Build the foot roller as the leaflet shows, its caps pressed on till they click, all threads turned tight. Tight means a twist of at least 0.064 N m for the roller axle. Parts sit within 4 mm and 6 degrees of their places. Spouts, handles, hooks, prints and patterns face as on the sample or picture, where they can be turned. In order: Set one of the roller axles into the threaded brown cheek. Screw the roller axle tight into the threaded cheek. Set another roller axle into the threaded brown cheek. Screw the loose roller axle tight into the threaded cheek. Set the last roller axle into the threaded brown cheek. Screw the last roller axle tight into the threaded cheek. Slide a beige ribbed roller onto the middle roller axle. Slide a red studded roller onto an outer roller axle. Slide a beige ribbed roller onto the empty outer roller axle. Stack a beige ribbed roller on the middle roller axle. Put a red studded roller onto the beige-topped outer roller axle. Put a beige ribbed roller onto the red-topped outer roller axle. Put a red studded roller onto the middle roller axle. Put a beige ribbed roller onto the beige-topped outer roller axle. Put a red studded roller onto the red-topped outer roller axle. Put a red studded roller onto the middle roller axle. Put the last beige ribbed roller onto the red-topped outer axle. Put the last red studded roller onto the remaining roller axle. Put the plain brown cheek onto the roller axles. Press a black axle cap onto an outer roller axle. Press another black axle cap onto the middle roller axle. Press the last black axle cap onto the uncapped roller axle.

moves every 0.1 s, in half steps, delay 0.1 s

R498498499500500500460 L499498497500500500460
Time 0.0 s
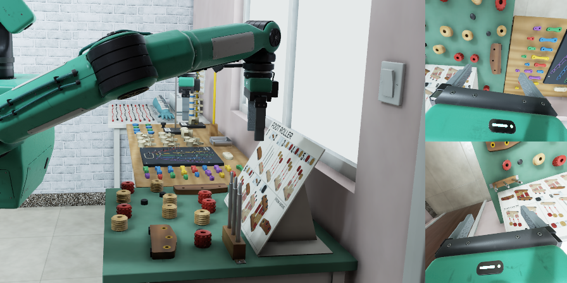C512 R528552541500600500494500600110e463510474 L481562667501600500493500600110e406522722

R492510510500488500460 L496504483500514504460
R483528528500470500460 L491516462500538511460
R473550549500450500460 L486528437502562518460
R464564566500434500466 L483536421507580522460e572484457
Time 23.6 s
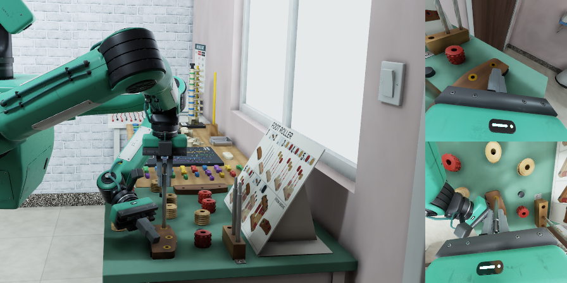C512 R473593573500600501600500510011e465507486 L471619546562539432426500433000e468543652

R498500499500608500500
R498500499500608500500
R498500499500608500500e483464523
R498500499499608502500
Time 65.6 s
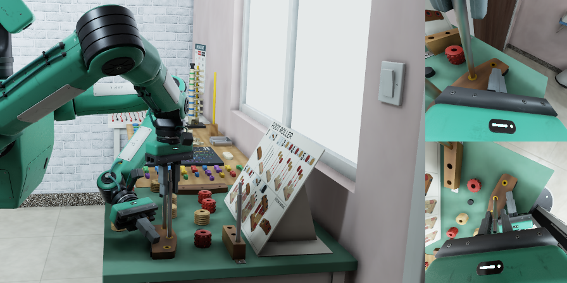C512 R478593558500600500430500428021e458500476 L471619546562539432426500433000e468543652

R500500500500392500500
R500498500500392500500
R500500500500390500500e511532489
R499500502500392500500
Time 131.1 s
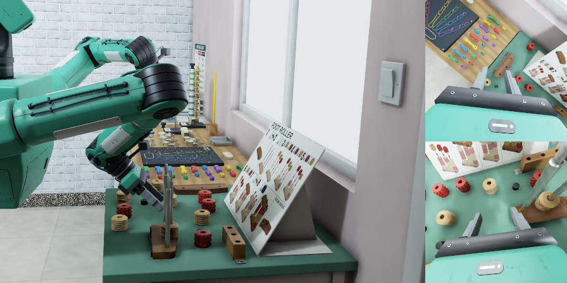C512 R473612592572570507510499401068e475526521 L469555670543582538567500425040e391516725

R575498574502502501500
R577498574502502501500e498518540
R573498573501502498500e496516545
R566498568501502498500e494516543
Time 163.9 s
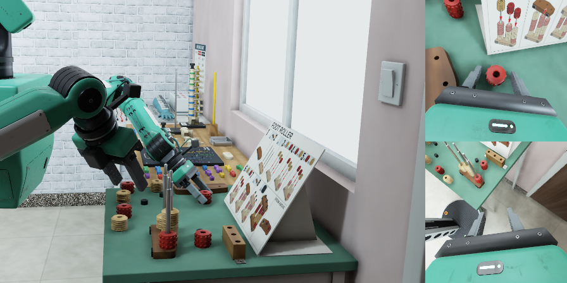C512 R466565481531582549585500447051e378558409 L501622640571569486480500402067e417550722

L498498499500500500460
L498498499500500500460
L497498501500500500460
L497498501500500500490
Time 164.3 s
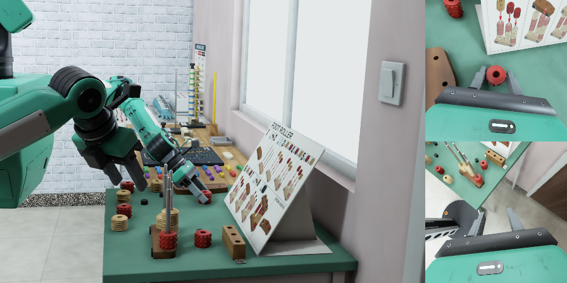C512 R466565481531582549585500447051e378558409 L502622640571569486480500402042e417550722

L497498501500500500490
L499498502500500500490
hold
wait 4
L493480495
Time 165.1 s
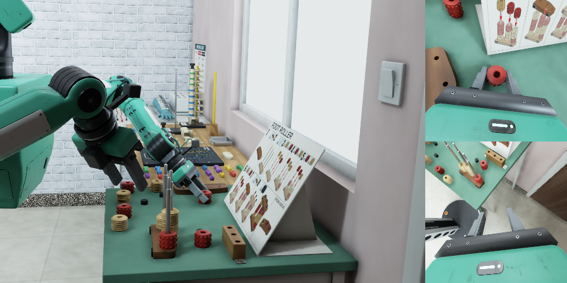C512 R466565481530582549585500447051e378558409 L502622640570570486480500402042e417550722

L488462487498502499500
L481444465498508499500
L476436446500512500500e518464487
Re506506500 L472432427500516500500
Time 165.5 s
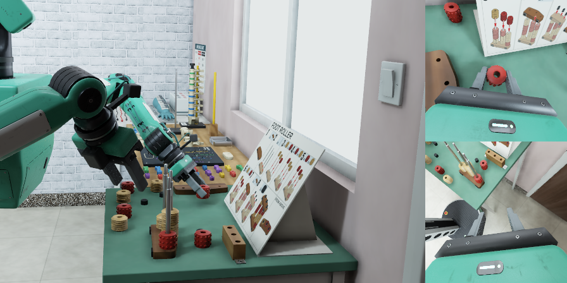C512 R466565481530582549585500447051e378558409 L499616637570569484478499402042e416547722

L469432420500520500500
L466434414500522500500
L466432414500520500500
L466434414498520499500e540450464
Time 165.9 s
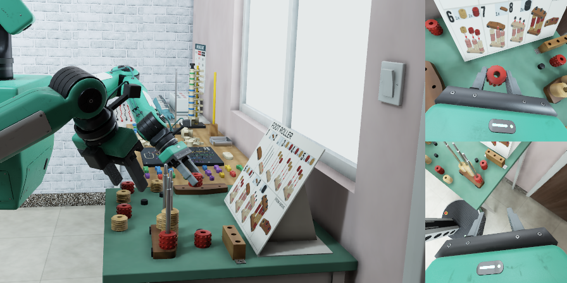C512 R466565481530582549585500447051e379559409 L493602621567569475465500406042e422539718

L466432414498520499500e538448461
L466432416500520500500
L466434416500520500500
L466432414500522500500
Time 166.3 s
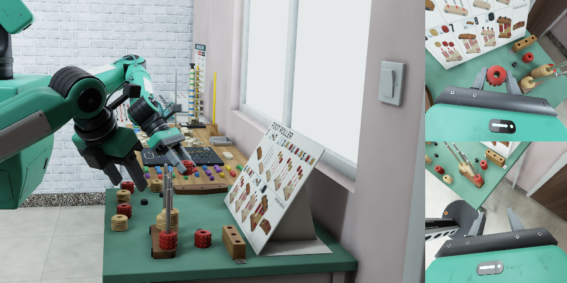C512 R466565481530582549585500447051e379559409 L486588603563569466452500412042e430529710

L468434417498522499500
L469434420498520499500
L470440427498518499500
L476456446500514500500
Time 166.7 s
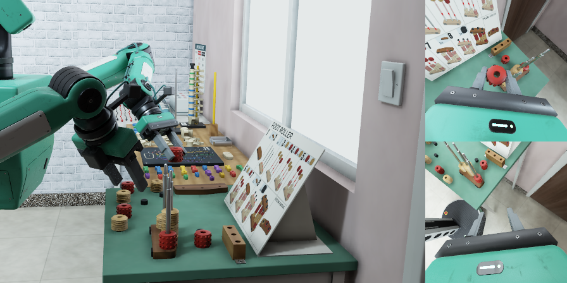C512 R466565481530582549585500447051e379559409 L480575585558569456440500420042e437518700

L484472468500508500500
L492486486
hold
hold
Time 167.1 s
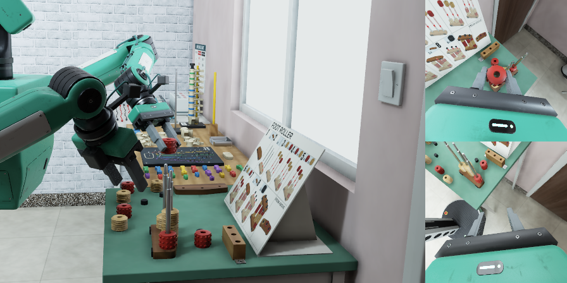C512 R466565481530582549585500447051e379559409 L476568577554569453435500424042e440513694

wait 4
L497498503
hold
L499498504
L499500504
hold
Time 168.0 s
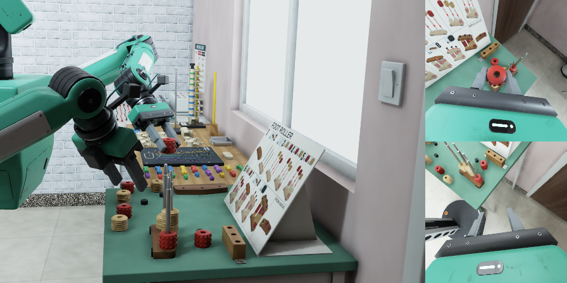C512 R466565481530582549585500447051e379559409 L476568577554569453435500424042e440513694

L496500499
L496504488
L494512476
L493518474e526502471
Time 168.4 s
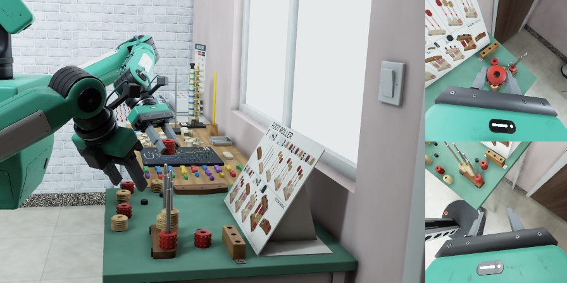C512 R466565481531582549585500447051e379559409 L476569575554569453435500424042e441513693

L493520480e522504476
L495526492e516512485
L496532499e515520493
L497544501
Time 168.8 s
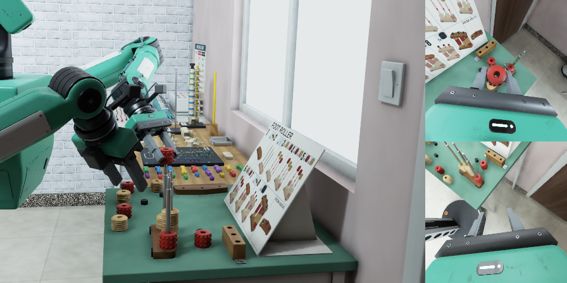C512 R466565481530582549585500447051e378559409 L475575571554569453435500424042e445514688

L497558501
L497576501
L497586501
L497592503
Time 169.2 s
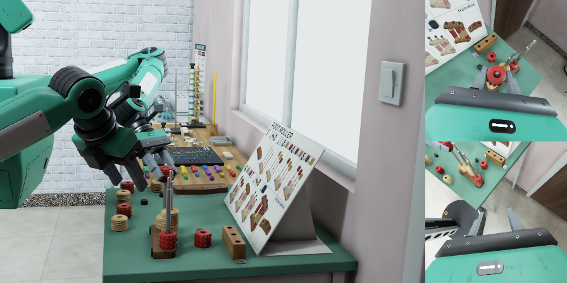C512 R466565481530582549585500447051e378559409 L475588571554569453435500424042e450523687

L497592503
L497576501
L497554501
L497528501
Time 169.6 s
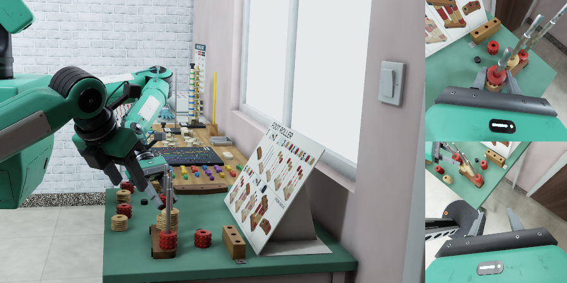C512 R467565481530582549585500447051e378559409 L476606571554569453435500424042e455538685

L497512503
hold
L497500501500502500510
L497498501500502500509
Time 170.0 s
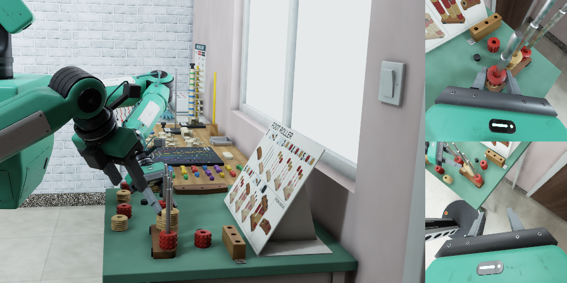C512 R466565481530582549585500447051e378559409 L476609571554569453435500424042e455542685

hold
hold
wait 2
R493508525500494500517 L487482512
R486520553503488499500 L475464525502498501500
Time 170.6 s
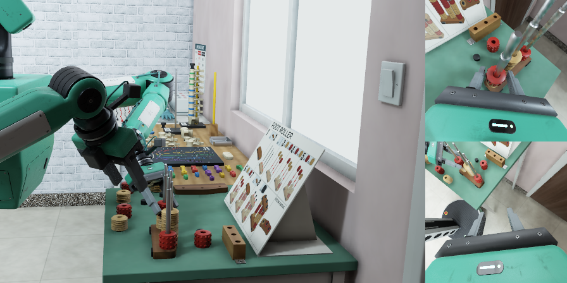C512 R466565481530582549585500447051e378559409 L475609571554569452434500425051e455541685

R481532578503480499500 L469444542507492509500
R479540588505476498500 L472430551514488518500
R478542590505476498500 L482422557523482530500
R476540590505478498500 L489418558528478539500
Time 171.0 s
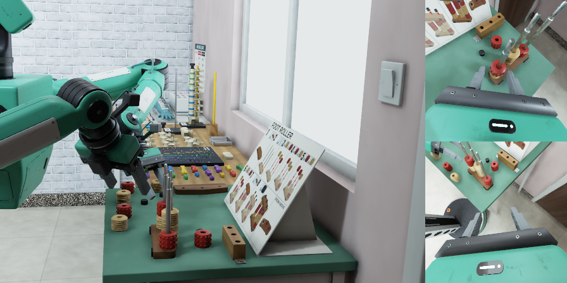C512 R464572495525581554591501458068e382556409 L470599579552575459438500422051e450529690

R478540592505476498500 L491412558530474546500
R477542594505476498500 L488408564528472549500
R476544596505474498500 L488414570523468545500
R476544598506474500500e583454517 L489426579517464539500
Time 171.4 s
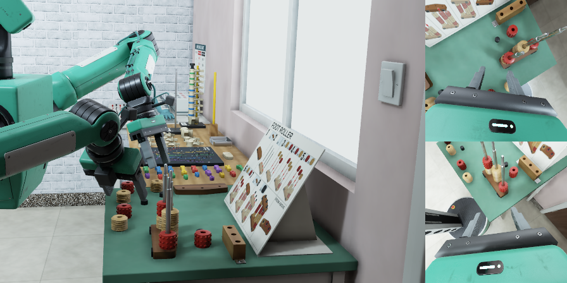C512 R459581513516578560596500474068e392550410 L468581591531593483453500412051e440508690

R477544598506476500500e597450526 L492448593509456527500
R478542597505476498500e603454533 L495468607503448514500
R474544597505474498500e614464548 L497482614502442505500
R474544597506474500500e620470556 L498486617502440501500
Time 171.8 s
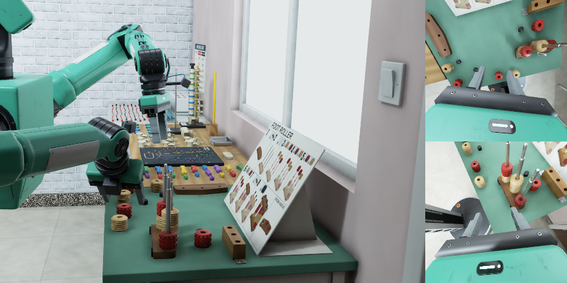C512 R455589531506576565599501489068e411540415 L467570606515599495477499403051e429505700

R476544596506476500500e622478568 L500488618502440501500
R479544595506476500500e620488574 L498490617500442500500
R476544596506474500500e618498584 L499486615501442496500
R474544595506474500500e613506597 L500482613505444493500
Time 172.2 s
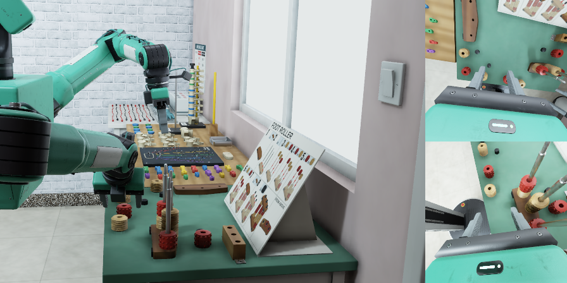C512 R450599551494574567600501507068e436536428 L467568630514599502519499402051e413510713

R476542590506476500500 L502476606513448483500
R478540586506478500500 L505466600522452470500
R482530564504484500500 L506458590530456460500e455502517
R488520543503488499500 L506452584535460458500e467494509
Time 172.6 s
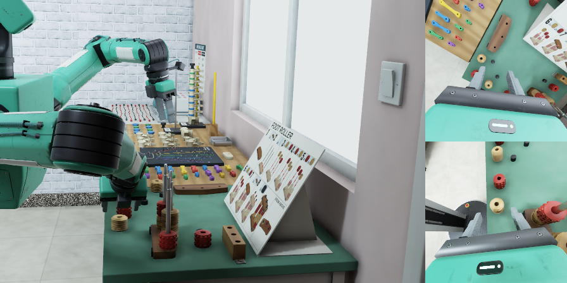C512 R445609572480570568596501527068e457538448 L467563656522596516558500419051e400515722

R493508519 L504460563532470467500e482490502
L502472539523482479500
L501484520512490490500
L500492506506496496500
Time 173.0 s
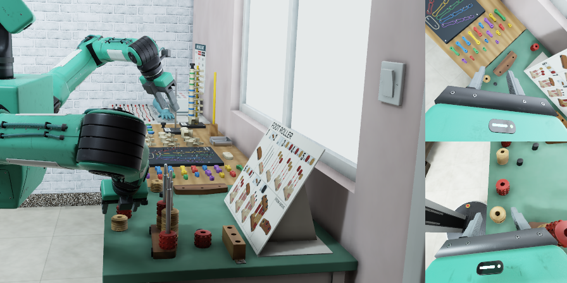C512 R443612578477570568595500532068e462540455 L468555670537583541575499433051e394514723

hold
hold
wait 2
R500500496 L498498495
hold
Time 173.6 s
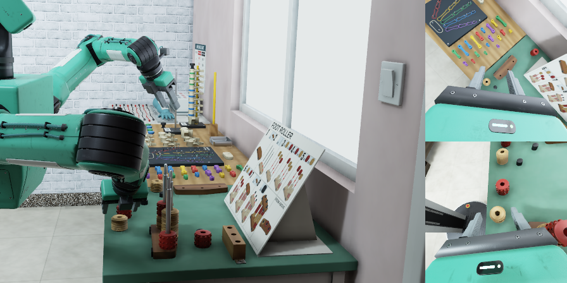C512 R443612578477570568595500532068e462540455 L468555671538582543576499435051e394514723

L498498495
L499498497
hold
hold
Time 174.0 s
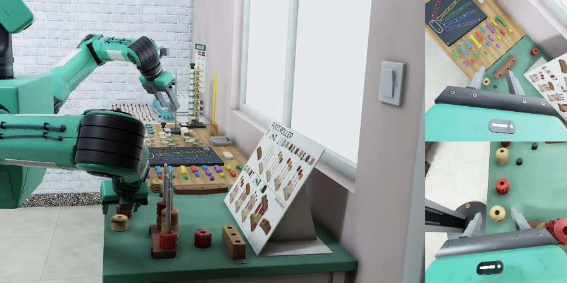C512 R444612578477570568595500532068e462540454 L469555671538582543576499435051e394514723

R496510505
R492526514502500501500
R492540521
R493546519
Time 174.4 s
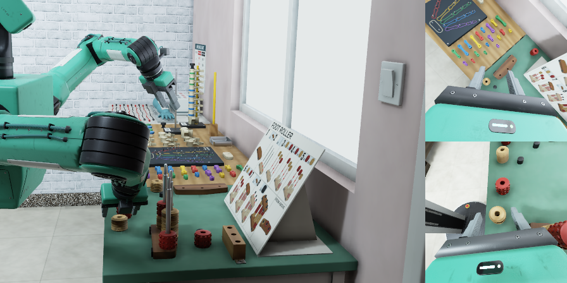C512 R443614579477569568595500532068e463542456 L468555671538582543576499435051e394514723

R493538512e517514528
R495524507
R499510504
hold
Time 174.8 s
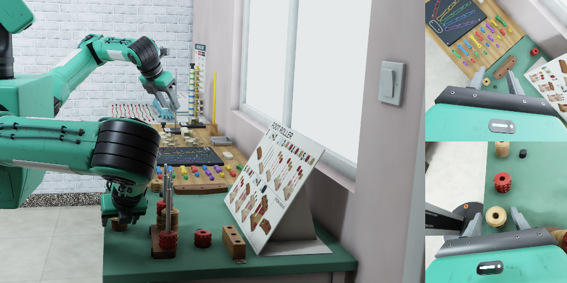C512 R442623582476569568595501532068e467545462 L469555671538582543576499435051e394514723

hold
R496498499500500500460
R496498499500500500460
R498498499500500500460
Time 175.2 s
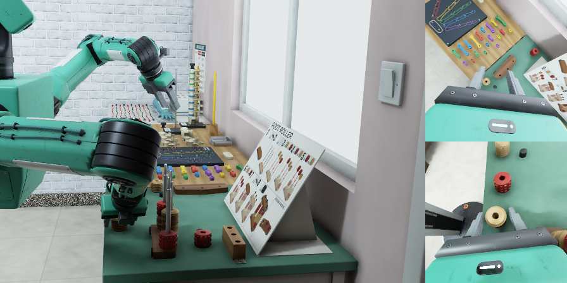C512 R442623583476569568595501532057e467545462 L469555671538582543576499435051e394514723

R498500499500500500490
R498500499501500498490
R498500499501500498490
R498500499500500500500
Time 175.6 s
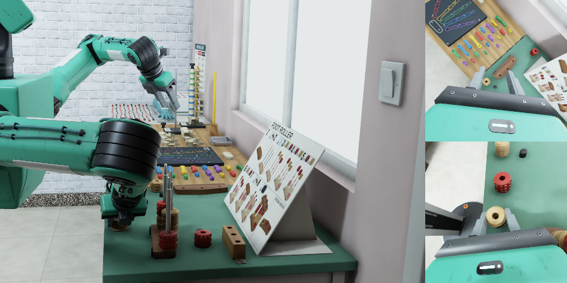C512 R442623583477569568595500532041e467545462 L469555671538582543576499435051e394514723

hold
hold
hold
hold
R500480494501502498500
